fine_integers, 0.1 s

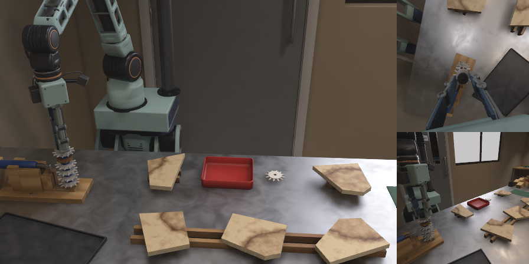R 477 -44 173, 0 0 -100, 79 61 0, 38. Camera 1420 468 743, -87 -13 -48, -14 99 -2
47750,-4446,17251,13838,28159,-37,3790

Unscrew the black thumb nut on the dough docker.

47746,-4443,17261,19876,24175,-39,3792
